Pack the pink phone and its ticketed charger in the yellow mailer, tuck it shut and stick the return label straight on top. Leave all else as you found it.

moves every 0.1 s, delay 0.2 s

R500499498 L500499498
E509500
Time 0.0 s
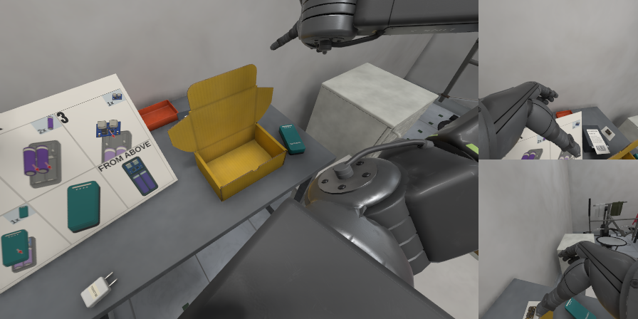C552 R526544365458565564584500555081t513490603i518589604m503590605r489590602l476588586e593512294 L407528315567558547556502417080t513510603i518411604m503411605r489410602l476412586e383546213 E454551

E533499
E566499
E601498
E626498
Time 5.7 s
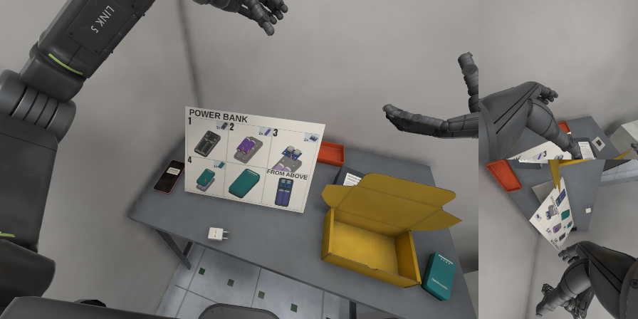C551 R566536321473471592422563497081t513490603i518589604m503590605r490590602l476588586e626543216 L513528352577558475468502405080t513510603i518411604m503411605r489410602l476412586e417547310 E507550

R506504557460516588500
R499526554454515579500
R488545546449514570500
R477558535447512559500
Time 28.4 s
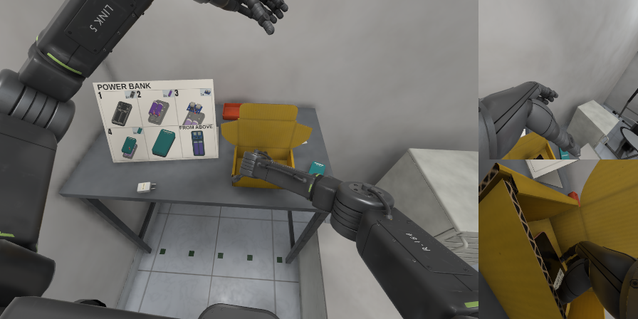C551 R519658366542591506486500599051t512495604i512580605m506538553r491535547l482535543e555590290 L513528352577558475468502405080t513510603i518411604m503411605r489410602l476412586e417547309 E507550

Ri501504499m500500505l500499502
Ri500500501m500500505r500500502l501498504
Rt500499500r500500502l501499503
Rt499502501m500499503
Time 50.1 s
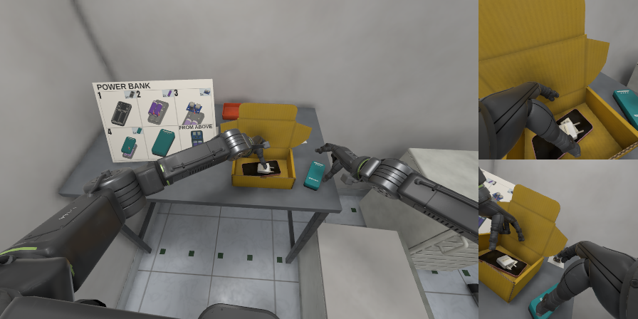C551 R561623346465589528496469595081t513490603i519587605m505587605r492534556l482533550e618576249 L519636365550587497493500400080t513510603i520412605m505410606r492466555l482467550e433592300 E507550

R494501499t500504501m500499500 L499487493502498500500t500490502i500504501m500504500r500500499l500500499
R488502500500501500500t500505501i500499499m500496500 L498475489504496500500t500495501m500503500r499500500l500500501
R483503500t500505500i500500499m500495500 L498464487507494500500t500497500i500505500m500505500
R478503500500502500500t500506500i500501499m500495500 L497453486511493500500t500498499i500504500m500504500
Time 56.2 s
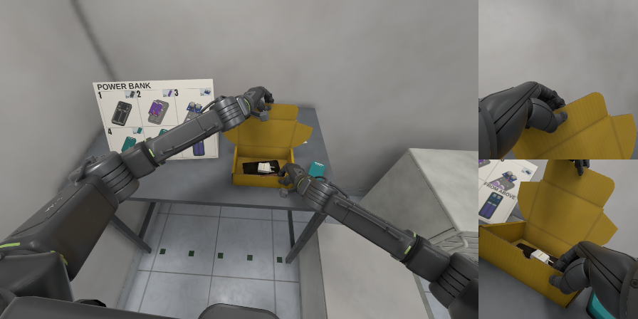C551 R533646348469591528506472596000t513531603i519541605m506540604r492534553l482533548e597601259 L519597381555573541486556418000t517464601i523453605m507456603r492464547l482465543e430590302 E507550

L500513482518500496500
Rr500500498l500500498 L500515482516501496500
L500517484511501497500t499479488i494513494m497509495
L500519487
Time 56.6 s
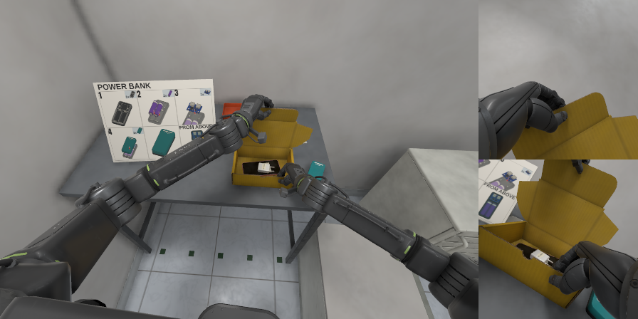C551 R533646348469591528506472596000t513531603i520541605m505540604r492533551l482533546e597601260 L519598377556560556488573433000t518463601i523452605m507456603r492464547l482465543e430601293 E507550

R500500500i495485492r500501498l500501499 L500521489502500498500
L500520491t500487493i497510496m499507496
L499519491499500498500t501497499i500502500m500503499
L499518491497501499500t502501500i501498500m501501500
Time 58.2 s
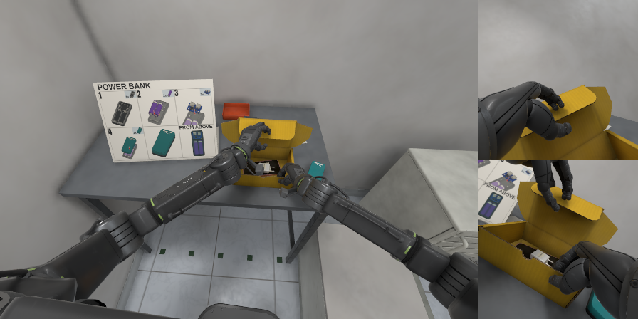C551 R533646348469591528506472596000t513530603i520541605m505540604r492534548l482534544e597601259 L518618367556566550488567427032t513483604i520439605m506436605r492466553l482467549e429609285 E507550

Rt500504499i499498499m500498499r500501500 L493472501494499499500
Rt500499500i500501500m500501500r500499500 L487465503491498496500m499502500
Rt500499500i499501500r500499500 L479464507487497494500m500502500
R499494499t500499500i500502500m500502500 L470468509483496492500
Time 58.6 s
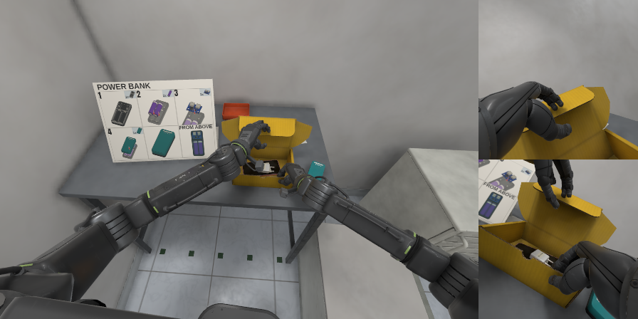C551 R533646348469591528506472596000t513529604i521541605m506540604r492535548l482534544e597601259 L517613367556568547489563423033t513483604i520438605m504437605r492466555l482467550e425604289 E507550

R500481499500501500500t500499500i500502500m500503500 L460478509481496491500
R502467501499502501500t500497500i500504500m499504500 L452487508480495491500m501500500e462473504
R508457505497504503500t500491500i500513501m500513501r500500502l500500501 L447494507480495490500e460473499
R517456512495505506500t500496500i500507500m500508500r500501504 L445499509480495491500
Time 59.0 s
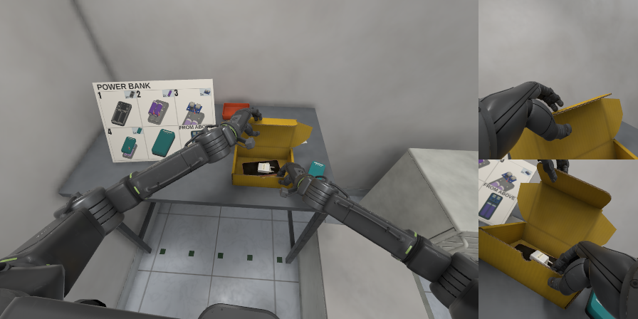C551 R533643348469591528506472596004t513527604i520544605m505543604r492534548l482534544e598599259 L507604370560571537497548412033t513484604i520438605m504438605r492466555l482467550e416595292 E507550

R532466521493507509500t499493500i500510500m500511500r500500504l500499504 L448506514480495491500
R544474528491507512500t499498500i500504499m500505500e517470510 L452515520480495491500
R550473532491507515500t500494500i500508500m500508500r500500502e518468509 L457525527480495491500
R551467532492506518500t500497500i500504500m500504500e517466509 L462531532481495491500
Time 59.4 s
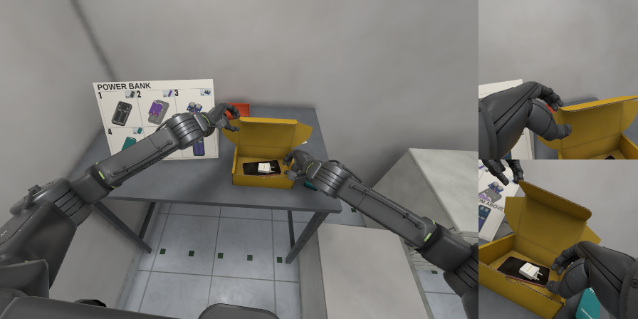C551 R539630352464590525514479597022t513520604i520554605m505554605r492534552l482533546e603591262 L491604373566571524506527404033t513484604i520438605m505438605r492466555l482467550e405587291 E507550

R551462531493505519500t500497500i500505500m500504500r500500502l500500501 L468531530484496492500
R551461531495505520500m500503500l500500501 L475524524488496494500
R551464533497504520500t500500501r499500502l500500502 L484514514
R546470535499503520500
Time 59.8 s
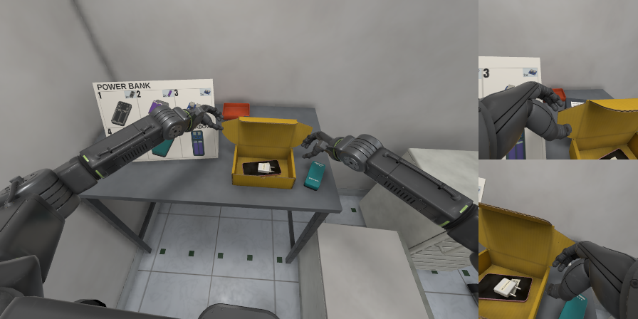C551 R555620363449584519523492597032t513516604i520560605m505560605r492534554l482533548e608581265 L479614383572568513513505401033t513484604i520438605m505438605r492466555l482467550e405583293 E507550

R534483534500501516500t500501500r500500501 L497501501499499500500
R516497531501501513500 L500500499
R495513523501500509500
R483519515
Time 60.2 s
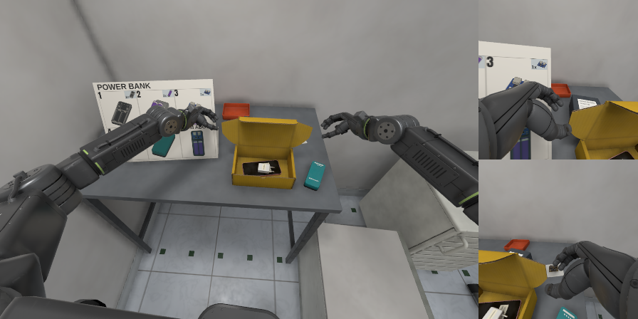C551 R569611374433572519526499596033t513516605i520562605m505562605r492534555l482533550e605578270 L475617386574567511515500401033t513484604i520438605m505438605r492466555l482467550e405583294 E507550

R483516507501500503500
R489509501501501501500
R496503499
hold
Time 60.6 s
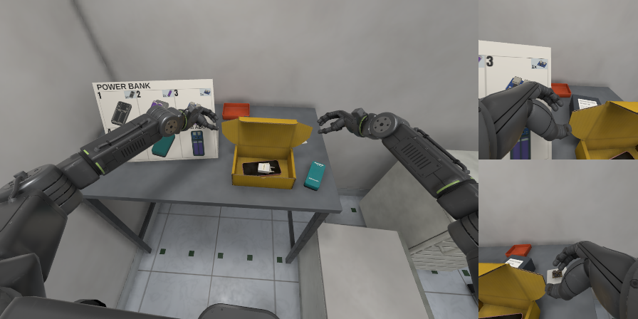C551 R565616380428567519526500596033t513517604i520562605m505562605r492534555l482533550e600582274 L476617385573567511515500401033t513484604i520438605m505438605r492466555l482467550e405583294 E507550

hold
hold
hold
R495500499i500501500m500501500 L505500502500501500500
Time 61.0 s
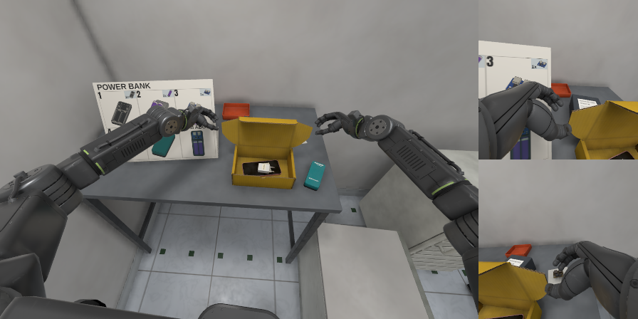C551 R565617380428567520527500596033t513517604i520562605m505562605r492534555l482533550e600582274 L476617385573567511515500401033t513484604i520438605m505438605r492466555l482467550e405583294 E507550

R490501500500501500500t500505499i499498500m500498500 L511501504500502500500t500495500i500502500m500502500
R486502501t500502500i500499500m500499500 L516502503t500498500m500501500
R485502501t500502500 L517503501t500497500m500501500
R484502500t501509498i500496499m500496499r500500499l501500499 L516503498t500490498i499505499m500505499r500500499l500500499
R485502499t500502500i500496500m500496500r500500501l501500500 L514502497t499498500i500503500m500504500r500500501l500500501
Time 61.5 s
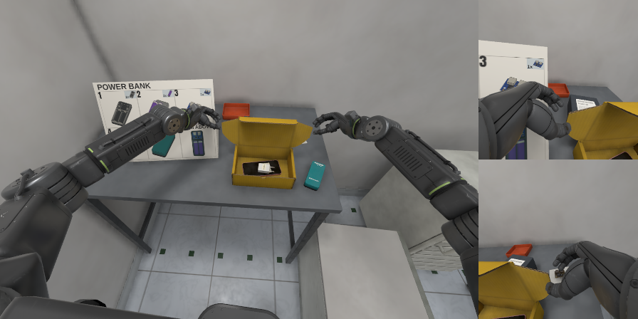C551 R562617380428567521528500596029t513519604i520561605m505561605r492534555l482533550e599582275 L479617387574567510513500401029t513481604i520439605m505439605r492466555l482467550e409584296 E507550

R489501499t500505499i499497500m500497500r499500500 L510501497t500494499i500503500r500500499l500499500
Rt499497501i500501501m500500501r500500501l500500501 Lt500503501i501500501m500500501r500500501l500500501
Rt500501500i500499500m500499500 Lt500497500i500501500m500501500
Rt501509498i500495499m500495499r500500498l500500498 Lt501491498i499505499m500505499r500500498l500500498
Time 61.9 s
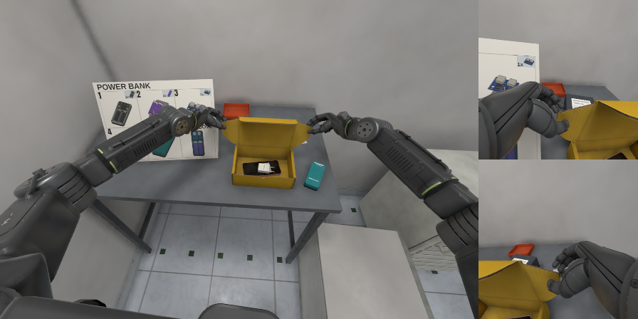C551 R558618381429567521528500596021t513524603i520557605m505558605r492534555l482533550e598583275 L484618386574567510513500401019t513475604i520443605m505443605r492466555l482467550e411585297 E507550

R499499498t500502501i500496500m500496500r499500500l501500500 Lt500498500i500505500m500504500r500501500l501500500
Rt499501501i500497500m500496500r499500500l500500501 Lt500499501m500504501l500500501
Rt499499502i500498501m500497501r500500501l500500501 Lt499501502i501503501m500503501r500500501l500500501
Rt500502500i500496500m500496500 Lt499499501i500504500m500505500
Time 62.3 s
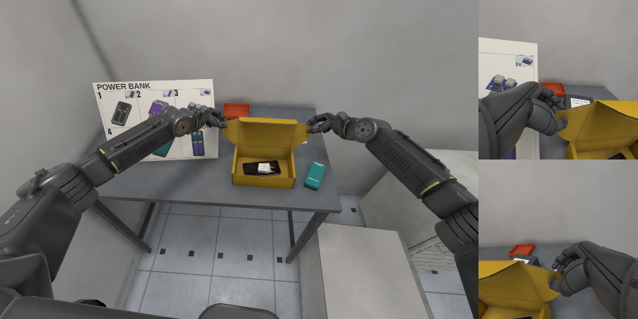C551 R557618381429567521528500596014t513527603i520554605m505554605r491534555l482533549e598583275 L484618386574567510513500401012t513471603i520447605m505447605r492466555l482467549e411585297 E507550

Rt500504500i500496500m500496500 Lt500496500i500505500m500505500
Rt500505500i500495500m500495500 Lt500495500i500506500m500505500
Ri500496500m500496500 Lt500495500i500505500m500505500
Rt500504500i500495500m500496500 Lt500495500i500506500m500505500
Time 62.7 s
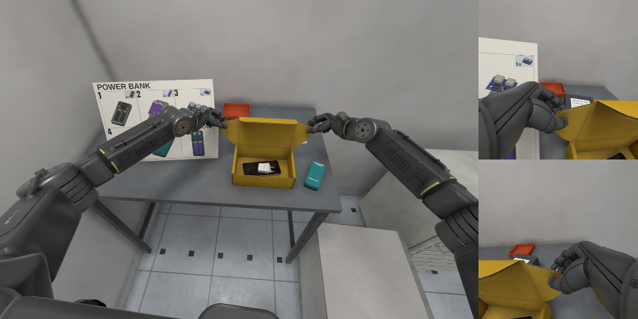C551 R557618381429567521528500596009t513529604i520550605m505550605r492534555l482533550e598583275 L484618386574567510513500401006t513470605i520452606m505452605r492466555l482467550e411585297 E507550

Rt500505500i500495500m500495500 Lt500495499i499503499m500502499
Rt500501500i500495500 Lt501487494i498506497m500506496r500500498l500500498
Rt501506498i499498499m500498499 Lt503478490i497510495m499510494
Rt502515494i498495497m500494496r500500498l500500498 Lt503476488i498509495m499510494r500500497l501500498
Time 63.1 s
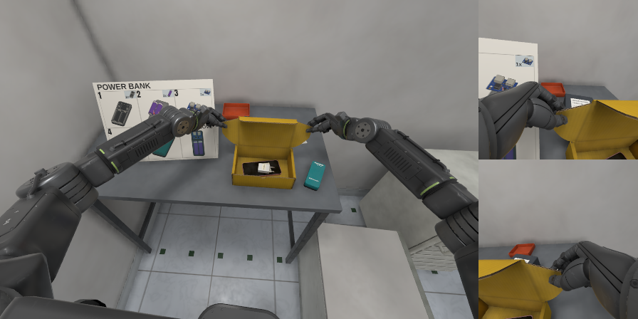C551 R557618381429567521528500596001t513532605i520545606m505546606r492534555l482533550e598583275 L484618387574567510513500401000t513468605i520456606m505454606r492466555l482467550e411585297 E507550

Rt503524489i498492496m499491494l501500498 Lt504474488i498510495m499511495l501499498
R500499499500502500500t503523489i498491496m499490494r500500497 L500500498500499500500r500500498
R499500495500508501500i498490496m499489494l501501498 L501500494500493498500r500500498l500500498
R497501490501515503500r500500498 L503500490500486497500t503476489m497512494r500500498l500500498
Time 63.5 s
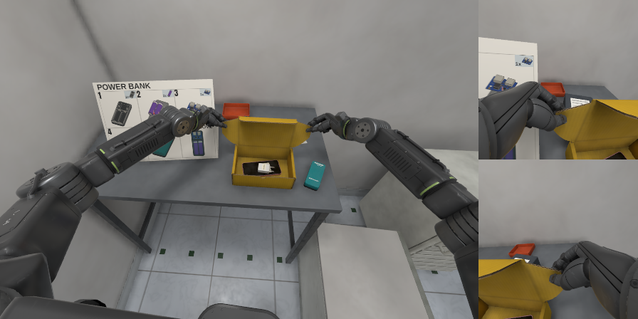C551 R557618381429567521528500596000t513534604i520544605m505545605r492534554l482533548e598583275 L484618386574567510513500401000t513466604i521457605m507456605r492466552l483466547e411585297 E507550

R494501485502520504500r500500498l500500498 L504500485501480496500
R492500483503522505500m497488493r500500498l500500498e504520481 L505500483502477495500i495511495m497512493r500500498l500500498
R490501483504522506500 L506501482503476493500
R488501484505522508500r500500498l500500498 L508501482504477491500e517536478
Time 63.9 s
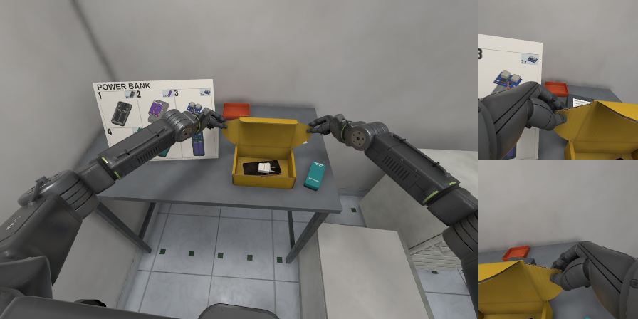C551 R557619378431565533543500590000t513535604i520544605m508546605r492534551l482533546e601586270 L484619384573565521528500404000t512466604i522457605m505455606r492466550l482466545e411592292 E507550

R487501486506520508500 L509501484505480491500m497514493r499499499l500499499e518532480
R487500488506517507500 L510501486505484492500
R487500490506514506500t504520491r500501498l500501499 L510501489505486493500
R489501492506512506500 L510501490505488493500t506478489i496513494m500513493r500499499l500499499
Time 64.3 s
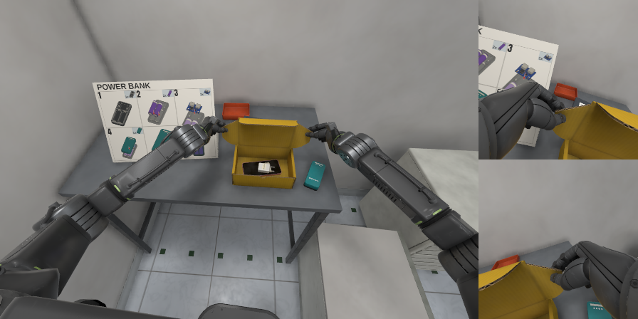C551 R555618374437558552563500577000t513535604i520544605m508545604r492534549l482533544e597597263 L485618380570558541551500414000t512465604i520456606m505455605r492466548l482466544e415602285 E507550

R489501493506511506500 L510502491505488493500
R488502493506511505500 L511502491505489494500
R487501493506512505500 L511502491504488494500i501514494m500510495r500499499
R488502493505512505500t502523489m497490495r500501499l500501499 L511503492504488494500
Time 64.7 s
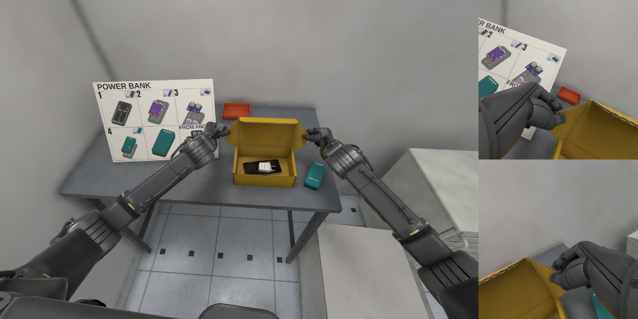C551 R552618372442550564573500568000t514534604i520545605m507544604r492535548l482534543e591605260 L487618377568550554562500422000t512466604i514456605m504457604r492465547l482465543e421609281 E507550

R487501494506512505500 L512503493505488494500t505476489i502514494m501508496
R487502495506512504500 L512503494505488495500
R486502496506511504500i497489494m499492496r499501500 L513503494505488495500
R485501496506511504500e469515496 L513500493506489495500t500475489i496512495m501507497e527509492
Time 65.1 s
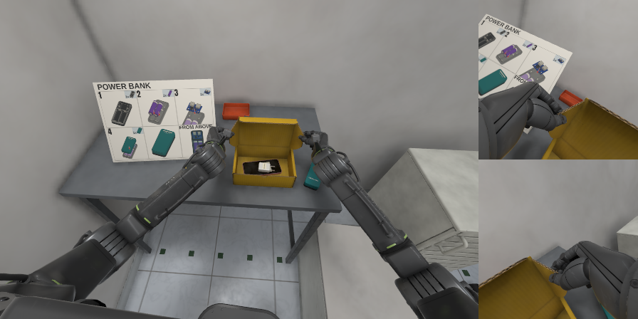C551 R549618371448543574582500557000t514533604i520545606m505543604r492535547l482535542e582612257 L490619375562543565572500431000t513467605i519456606m503458604r492464547l482465543e430614277 E507550

R484500496506511504500e468513497 L514500493506489495500e527507493
R483501497507511503500e466512499 L516500494507489496500
R482501499507511503500 L517500495507489496500
R483502499506510503500t501522490i497487495 L517500496506490496500
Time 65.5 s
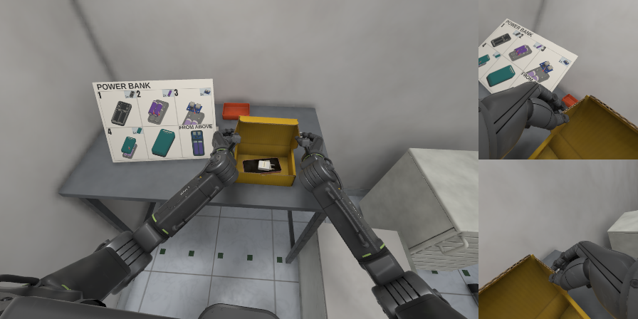C551 R546619370458536583589500546000t514533604i520546605m503545604r491536547l481535542e572617255 L493619374555537575581500441000t516468605i524455606m506456605r492464547l482465543e438617274 E507550

R485503496504507503500 L514501494505494497500
R489505492 L510503491503498498500t496475488i493514494m498511495
R491509486t499521490 L506507484
R492513480 L504512478
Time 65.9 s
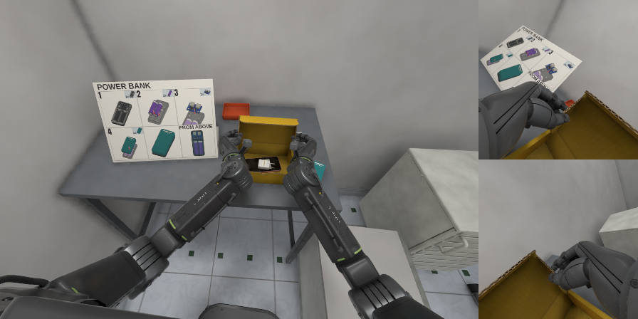C551 R543619369468530590594500534001t515534604i519549606m503547605r491536547l481535542e564620253 L496620373546530584588500452001t517467605i524454606m506455605r492464547l482465543e445619272 E507550

R493517477t499521490i498484493 L503516475
R493521476500497500500 L503520475
R493524479500497500500t499520491i497485494m501487494e503505480 L504523478e493505485
R493526482e503504483 L504525481t499477489i495517493m501513493e493504487
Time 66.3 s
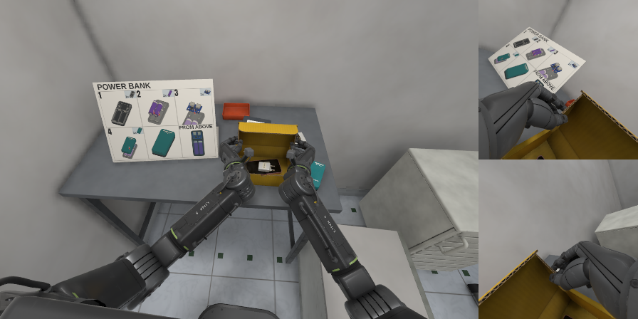C551 R542623363469529590595500533001t514534604i521549606m503547605r491536547l481535542e563622247 L496623367545529584588500453001t514466605i522452607m503454606r492464547l482465543e444621266 E507550

R495523486 L502522485
R499519490 L499517490
R503514493 L498512494i490518492m501510495
R504512495i496482492 L497509496
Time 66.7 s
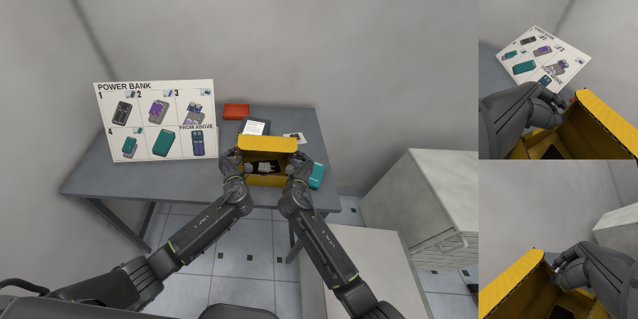C551 R542630358468528591594499533001t512534604i520550606m503547606r491536547l481535542e564623243 L496630361545528584588500453000t513467605i526453607m504456605r492464547l482465543e442623263 E507550

R503509496 L498506498t502476489i490519491m500510495
hold
Lt504475488i494517492m497509495
hold
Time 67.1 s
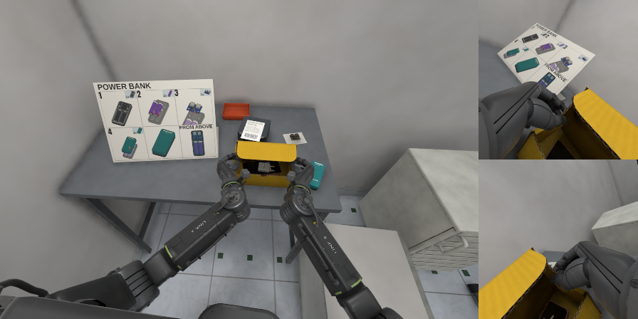C551 R543633356467528590594499534000t510534604i514547605m503546605r491536547l481535542e565624241 L494633360546529584588500452000t510467605i522455606m507455606r492464547l482465543e440623261 E507550

Lt506475488m499510494
hold
Rt501511496i503490496m501493496
Rt499500500i499500500m500499500
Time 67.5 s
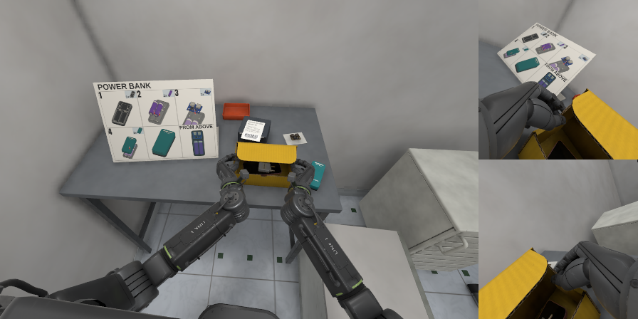C551 R543633356467528590594499534000t510534604i514546605m503546605r491536547l481535542e565624240 L494633360546529584587500452000t511467605i521454606m506455606r492464547l482465543e440623261 E507550

Rt500499500i499501500m500501500
Rt499499500i498501500m499502500
Rt500498500i499501500m499503500 Lt505476488
Rt500497500i499502500m500503500
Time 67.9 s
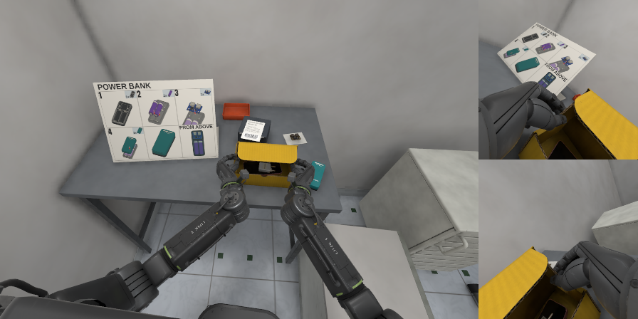C551 R543633356467529590594500535003t510532604i514549605m503547606r491536547l481535542e566624240 L494634360546529584587500451000t512467605i521455606m508454606r492464547l482465543e440623261 E507550

Rt501491500i501509500m501508500r500500503l500499501
Rt502492500i504510499m502507500r501498505l500499503 Lt506475488m496511494
Ri506510499r500499503l501498506 L501500498
Ri507506499r500499505
